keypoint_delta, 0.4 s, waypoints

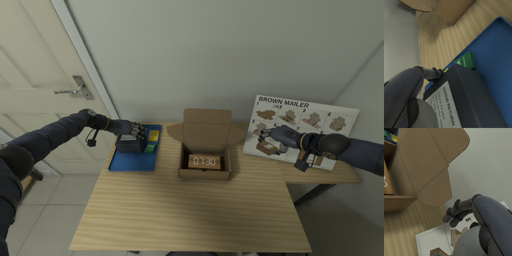R 306 527 381, -4 96 27, -61 -24 75, 50, tips 15 14 124, 24 79 125, 6 79 125, -10 40 66, -21 39 59. L -326 645 515, -5 96 26, -99 -2 -13, 96, tips -8 12 118, 23 -121 117, 3 -117 123, -17 -139 103, -37 -120 89. Base. Head 0 48. Camera 718, 0 74 67, 100 0 0

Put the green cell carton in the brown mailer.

R499500502497500502503502495t500500500i500500500m500500500l500500500 L499505501498499501498502500t500502499i500497498m500497498r500497497l499498497 B500500500 E499501
